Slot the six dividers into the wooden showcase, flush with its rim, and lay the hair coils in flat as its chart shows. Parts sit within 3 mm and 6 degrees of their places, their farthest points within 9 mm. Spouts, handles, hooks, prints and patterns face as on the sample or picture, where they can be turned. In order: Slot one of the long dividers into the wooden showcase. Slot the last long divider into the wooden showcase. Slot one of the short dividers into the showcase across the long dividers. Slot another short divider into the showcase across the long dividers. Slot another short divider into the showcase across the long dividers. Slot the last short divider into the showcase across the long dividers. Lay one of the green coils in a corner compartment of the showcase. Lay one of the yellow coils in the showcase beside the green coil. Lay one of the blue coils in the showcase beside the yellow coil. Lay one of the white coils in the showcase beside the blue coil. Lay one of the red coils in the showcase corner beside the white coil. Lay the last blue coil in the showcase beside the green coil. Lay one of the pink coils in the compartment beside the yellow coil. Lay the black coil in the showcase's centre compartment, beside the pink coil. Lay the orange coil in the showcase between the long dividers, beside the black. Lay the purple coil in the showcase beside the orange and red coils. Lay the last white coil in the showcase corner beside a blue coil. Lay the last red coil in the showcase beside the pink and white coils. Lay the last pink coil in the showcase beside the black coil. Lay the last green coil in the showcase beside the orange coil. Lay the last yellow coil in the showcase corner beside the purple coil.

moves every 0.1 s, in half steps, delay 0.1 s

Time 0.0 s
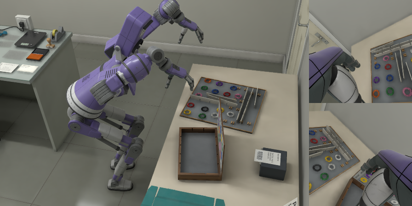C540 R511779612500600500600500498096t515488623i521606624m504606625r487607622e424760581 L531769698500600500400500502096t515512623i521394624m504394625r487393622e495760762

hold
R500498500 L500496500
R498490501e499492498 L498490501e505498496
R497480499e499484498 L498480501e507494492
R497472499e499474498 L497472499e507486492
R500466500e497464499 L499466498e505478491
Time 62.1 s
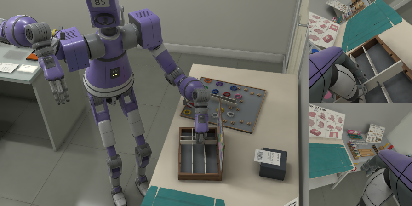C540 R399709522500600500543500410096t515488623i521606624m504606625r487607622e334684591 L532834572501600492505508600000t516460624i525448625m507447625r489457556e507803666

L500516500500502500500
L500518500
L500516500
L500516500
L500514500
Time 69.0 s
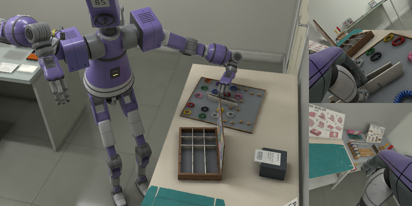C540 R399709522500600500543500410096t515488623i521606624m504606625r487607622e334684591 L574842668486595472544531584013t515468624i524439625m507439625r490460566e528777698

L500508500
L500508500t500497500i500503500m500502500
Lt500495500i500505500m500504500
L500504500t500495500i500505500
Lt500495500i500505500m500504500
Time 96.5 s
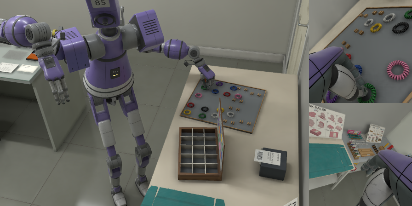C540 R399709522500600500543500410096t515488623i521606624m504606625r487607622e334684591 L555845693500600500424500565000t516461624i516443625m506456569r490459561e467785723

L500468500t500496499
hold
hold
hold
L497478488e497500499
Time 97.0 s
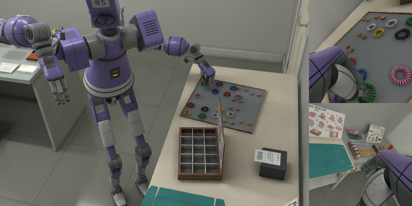C540 R399709522500600500543500410096t515488623i521606624m504606625r487607622e334684591 L555840693500600500424500565000t516461624i516443625m506456569r490459561e467782725

L492456470
L485456438
L479470412
L477484393e505520482
L476494392e520508495
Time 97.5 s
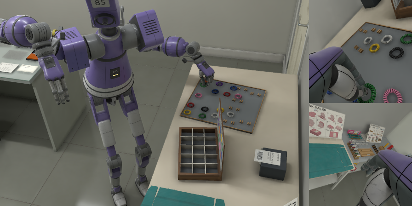C540 R399709522500600500543500410096t515488623i521606624m504606625r487607622e334684591 L551831679500600500424500565000t516461624i516443625m506456569r490459561e466783724

L476500392e530506498
L475502390e541512493
L479500388e541532471
L482500386e537550448
L485498387498502496500e528558430
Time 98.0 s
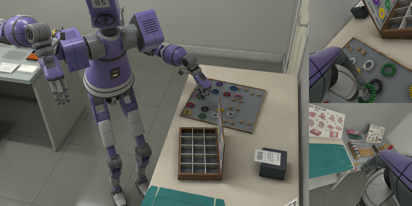C540 R399709522500600500543500410096t515488623i521606624m504606625r487607622e335684591 L544831650500600500424500565000t516461624i516443625m506456569r490459561e473788720

L486500389498502492500e521556425
L486500389497502490500e517552421
L489500385497502490500e516548414
L491500386497502490500e528536422
L491500386497502490500e538526428
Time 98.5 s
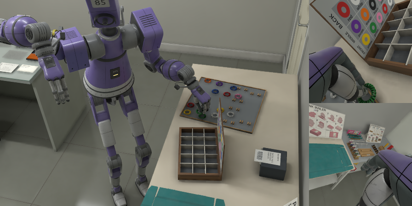C540 R399709522500600500543500410096t515488623i521606624m504606625r487607622e334684591 L541831620507600498426507566000t516461624i516443625m506456569r490459561e479802700

L494500392499502489500e530524421
L496500386497502488500e523524411
L496502386497502490500e534514419
L497500388497502490500e533508417
L500498391497502486500e535502421
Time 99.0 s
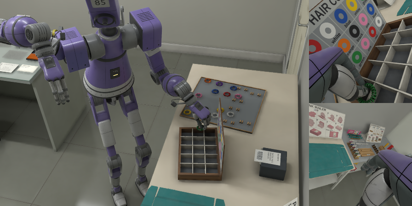C540 R399709522500600500543500410096t515488623i521606624m504606625r487607622e334684591 L539831590517599497428515567000t516461624i516443625m506456569r490459561e487808678

L501502388497504484500e533498422
L505500391496504482500e526492421
L505500388494504483500e530486421
L507502387496504482500e531482418
L511502390496504482500e535474416
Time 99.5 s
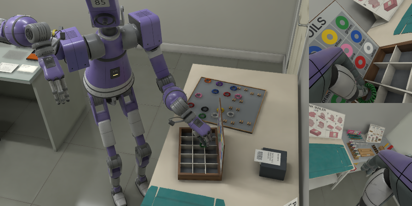C540 R399709522500600500543500410096t515488623i521606624m504606625r487607622e334684591 L540831560531595493433527569000t516461624i516443625m506456569r490459561e495807656

L509502391496504482500e533466417
L512504396494504483500e528460417
L510516415496502487500e524464430
L506522444497502490500e513472449
L503518470e505486473
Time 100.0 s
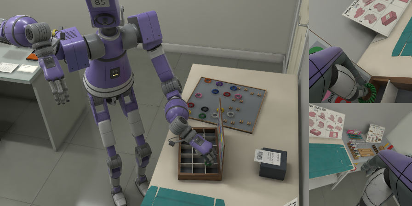C540 R399710521500600500543500410096t515488623i521606624m504606625r487607622e334684591 L543833534545589490439539569000t516461624i516443625m506456569r490459561e502798634

hold
L498504501
hold
hold
L509514500
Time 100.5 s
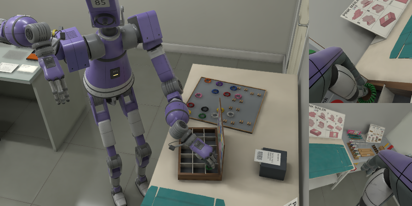C540 R399709522500600500543500410096t515488623i521606624m504606625r487607622e334684591 L543834532546588489440540569000t516461624i516443625m506456569r490459561e503796630

L516524501
L513530500
L507530501
L502526499
L500520500
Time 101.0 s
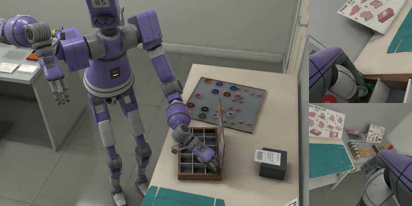C540 R399709522500600500543500410096t515488623i521606624m504606625r487607622e334684591 L545841532546588489440540569000t516461624i516443625m506456569r490459561e502796629

L499512498
hold
L500502500t500498499i501502499m500500501r500501501
Lt500502500i500499500m500500502r500501503
Lt499505500i499497500m500499503r500501505
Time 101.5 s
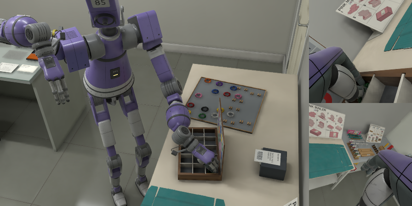C540 R399709522500600500543500410096t515488623i521606624m504606625r487607622e334684591 L545843532546588489440540569000t516462624i516443625m506456569r490459561e502796629

Lt499505500i499497500m500500502
Lm500500502
Lm500500502
Lt500502500
Lm500500502
hold
Lt501503501
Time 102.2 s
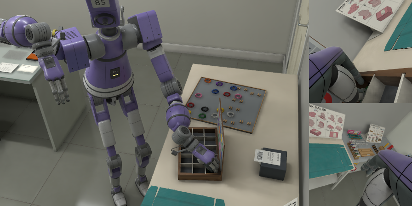C540 R399709522500600500543500410096t515488623i521606624m504606625r487607622e334684591 L545843532546588489440540569003t515466624i516440625m507456574r490460566e502796629

L500498500
L498480501
L494458501
L490432503499500503500t499500500
L487412504500502504500t500499500
L488398508502502508500e523490506
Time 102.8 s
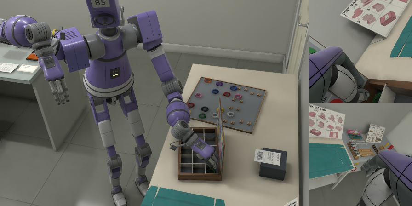C540 R399709522500600500543500410096t515488623i521606624m504606625r487607622e334684591 L544832532545589488440540569005t515468625i516440625m507456575r490460566e503797630

L491394513503502512500i500499500e528486502
L485400528504502513500e523490506
L474414546505502515500
L459434567505502515500
L452460584504502513500t500501500
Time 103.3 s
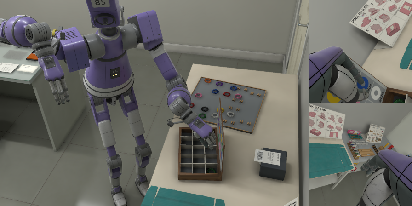C540 R399709522500600500543500410096t515488623i521606624m504606625r487607622e334684591 L538807540534593490438531572005t515467625i516439625m507456575r490460566e508795633

L448482594504502513500
L451494595504502513500
L462500599505502515500e501518571
L477500603505502515500
L499502607505502515500
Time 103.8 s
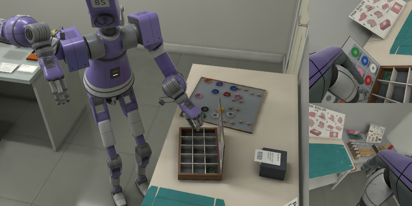C540 R399709522500600500543500410096t515488623i521606624m504606625r487607622e334684591 L526803565522597492437520575006t515468625i516439625m507456575r490460566e508801649

L516502610505502515500
L535502603505500515500
L550500598507502514500
L559500594506502513500
L564500589504502513500
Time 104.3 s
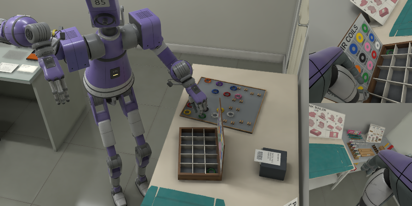C540 R399709522500600500543500410096t515488623i521606624m504606625r487607622e334684591 L534804593509599497437509577006t515468625i516439625m507456575r490460566e512800673

L566500590504502513500
L568500589506502513500
L567500587504500507500
L567500587
L567504587
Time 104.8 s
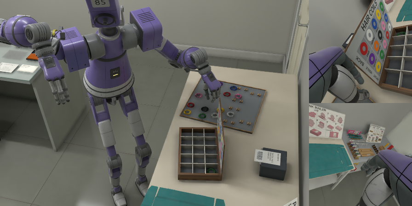C540 R399709522500600500543500410096t515488623i521606624m504606625r487607622e334684591 L552804616500600500437500578006t515468625i516439625m507456575r490460566e513793693

L569510586
L563530578
L557554570
L541578551
L527596536e461520501
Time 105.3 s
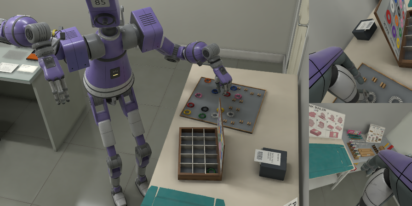C540 R399709522500600500543500410096t515488623i521606624m504606625r487607622e334684591 L568812636500600500437500578006t515468625i516439625m507456575r490460566e507791704

L514604520
L509604509
L505588506
L503568505
L501540502
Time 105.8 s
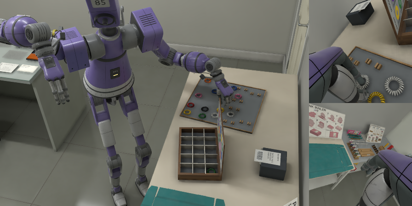C540 R399709522500600500543500410096t515488623i521606624m504606625r487607622e334684591 L572837641500600500437500578006t515468625i516439625m507456575r490460566e499795704

hold
hold
hold
L498510501
L498522501
L498528501
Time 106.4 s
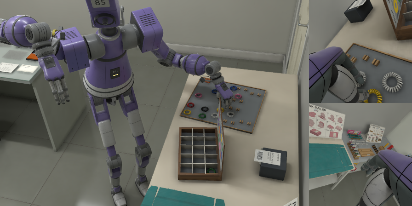C540 R399709522500600500543500410096t515488623i521606624m504606625r487607622e334684591 L572841641500600500437500578006t515468625i516439625m507456575r490460566e498796703

L500526500
L500520500
L500514500
hold
hold
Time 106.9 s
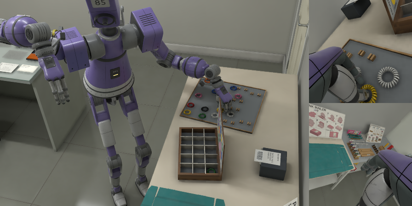C540 R399709522500600500543500410096t515488623i521606624m504606625r487607622e334684591 L572847641500600500437500578006t515468625i516439625m507456575r490460566e497797702

hold
Lt500494499i500504500
hold
Lt500495500i501504500
Lt500497499i500503499m500501499r500500499
Lt500496499i500504499m500500497r500500497
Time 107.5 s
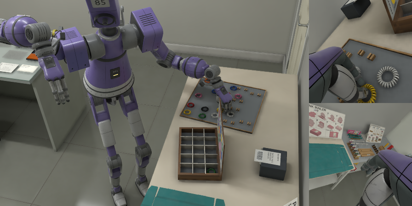C540 R399709522500600500543500410096t515488623i521606624m504606625r487607622e334684591 L571847641500600500437500578000t515464624i516442625m507456575r490460566e497797702

hold
L500498500m500500497r500500497
L500490500m500500497r500499498
L500476500m500500497r500499498
L500460500
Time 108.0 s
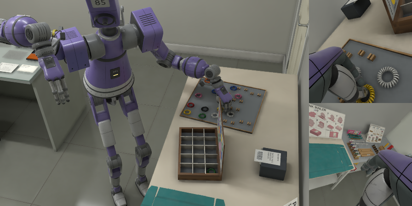C540 R399709522500600500543500410096t515488623i521606624m504606625r487607622e334684591 L571846641500600500437500578000t515463624i516443625m507456571r490459562e497797702

L500462500
L500480500i500503499
Lm500500499
hold
hold
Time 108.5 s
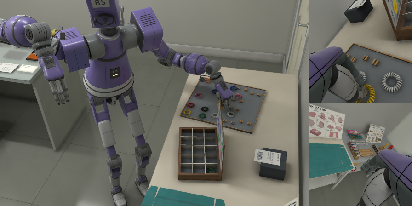C540 R399709522500600500543500410096t515488623i521606624m504606625r487607622e334684591 L571840641500600500437500578000t515463624i516443625m507456569r490459561e498796703

L493476490
L481456476e499504494
L462458454
L442470432
L432484420
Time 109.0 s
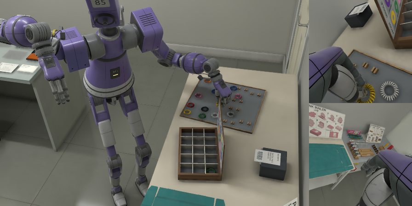C540 R399709522500600500543500410096t515488623i521606624m504606625r487607622e334684591 L567833636500600500437500578000t515463624i516443625m507456568r490459561e497797702

L429494414
L428500413499500498500
L431500414498500496500
L430500412496498493500e458530442
L431500414494498487500e453528445
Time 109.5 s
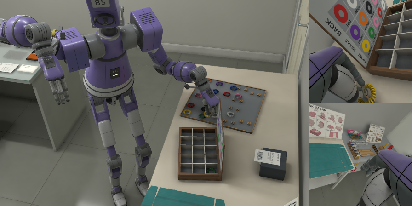C540 R399709522500600500543500410096t515488623i521606624m504606625r487607622e335684591 L549831614502600500437501578000t515463624i516443625m507456568r490459561e492804692

L432500411495498485500e468518458
L436502409495498485500e490512462
L449498405495498485500e506508453
L462504399495498485500e518508442
L484502394493496481500e532504433
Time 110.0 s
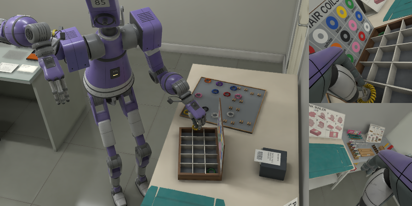C540 R399710522500600500543500410096t515488623i521606624m504606625r487607622e334684591 L532831590514599495436513576000t515463624i516443625m507456568r490459561e485808679

L505502395494496478500e534500423
L528500397493496477500e531496418
L540500400494496478500e541486420
L547504406494496478500e536484422
L551504413494496478500e523482424
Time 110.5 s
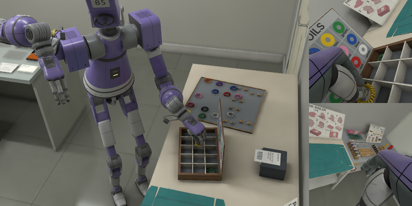C540 R399709522500600500543500410096t515488623i521606624m504606625r487607622e334684591 L534831563533594491437529572000t515463624i516443625m507456568r490459561e494808658

L539514430496498482500e520482441
L527518451496498487500e523482460
L517518476e517490480
L507508492
hold
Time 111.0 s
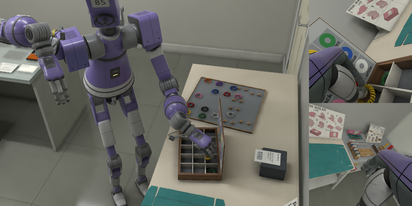C540 R399710522500600500543500410096t515488623i521606624m504606625r487607622e334684591 L544834546546588489440540569000t515463624i516443625m507456568r490459561e499803644

hold
hold
L507514501
L514526502
L513534500
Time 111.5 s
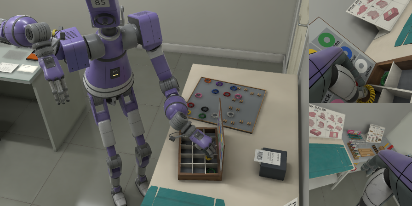C540 R399709522500600500543500410096t515488623i521606624m504606625r487607622e334684591 L544835546546588488440540569000t515463624i516443625m507456568r490459561e499803644

L508530498
L503526501
L500520500
L500512500
L500506500
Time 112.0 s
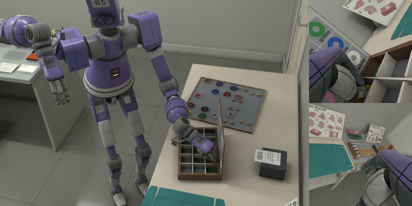C540 R399709522500600500543500410096t515488623i521606624m504606625r487607622e334684591 L546842546546588488440540569000t515463624i516443625m507456568r490459561e499803644

Lt500498499i500502499m500501501r500500501
Lt500501500i500499500m500500502r500501503
Lt500504500i499496500r500501505
Lm500500502
Lt500504500m500500502
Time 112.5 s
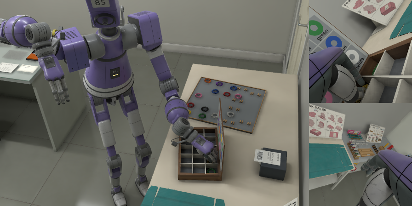C540 R399709522500600500543500410096t515488623i521606624m504606625r487607622e334684591 L546843546546588488440540569000t515464624i516442625m507456570r490460564e499803644

Lm499500502
Lt501504501m499500502
Lm500500502
Li500499501
Lt501504501m500500501
hold
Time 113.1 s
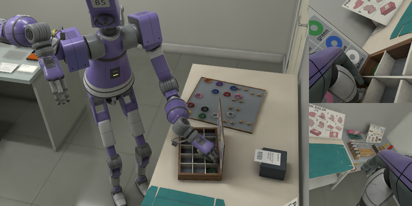C540 R399709522500600500543500410096t515488623i521606624m504606625r487607622e334684591 L546843546546588488440540569003t515466624i516440625m506456573r490460566e499803644

L498492501t501504501
L496474500
L492450502t501503501i500500499
L486424507501500502500t500499500
L481416525502498508500t500498500e511500517
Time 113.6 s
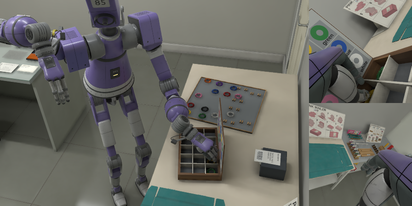C540 R399709522500600500543500410096t515488623i521606624m504606625r487607622e334684591 L545837546546588488440540569007t516469625i516440626m506456574r490460566e499804644

L478426551503498512500e511504537
L473446578503498514500t499499499e506508557
L468472594503496514500e498512572
L467490601504496513500
L465500606505498515500i500499500
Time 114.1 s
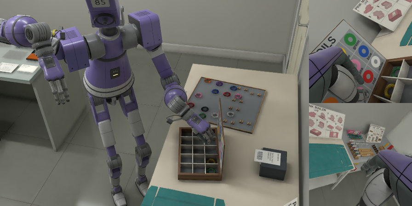C540 R399709522500600500543500410096t515488623i521606624m504606625r487607622e334684591 L539821561537592490435533569004t515467624i516440625m506456574r490460566e501805656

L469500604503498516500
L477500607503496516500
L489500610505496515500
L506502608505496515500
L521502608504496513500e509464605
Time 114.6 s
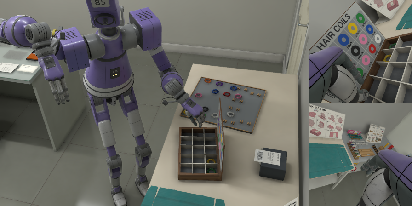C540 R399709522500600500543500410096t515488623i521606624m504606625r487607622e334684591 L532821589525597494430522568005t515467624i516439625m506456574r490460566e498805680

L539500603503498512500
L553500594503498510500
L566502586503498510500
L576500578503498510500
L582500571503498510500
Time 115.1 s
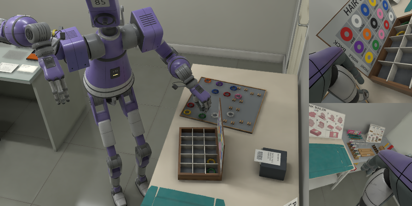C540 R399709522500600500543500410096t515488623i521606624m504606625r487607622e334684591 L543821615514599497427512567005t515467624i516439625m506456574r490460566e502793705

L586500571502498508500
L588500571502498508500
L585500574503498510500
L582500576501498511500
L576500578502498508500
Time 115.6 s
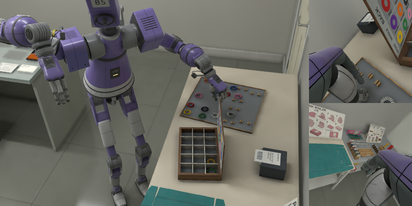C540 R399709522500600500543500410096t515488623i521606624m504606625r487607622e334684591 L565821634505600499426504567005t515467624i516439625m506456574r490460566e508781716

L574500582501498506500
L567500587
L560500591
L551500595
L544502599
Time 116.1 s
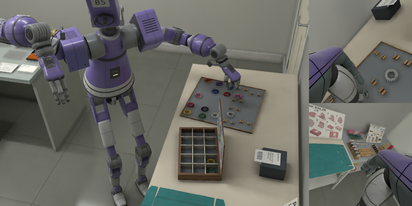C540 R399709522500600500543500410096t515488623i521606624m504606625r487607622e334684591 L584821656500600500425500566005t515467624i516439625m506456574r490460566e510772721

L539508603
L537518602
L532536589
L526560572
L517576549
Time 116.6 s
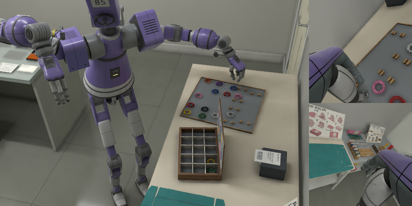C540 R399709522500600500543500410096t515488623i521606624m504606625r487607622e334684591 L595825682500600499425500566005t515467624i516439625m506456574r490460566e509770723

L510574529
L503554512
L502528504
hold
hold
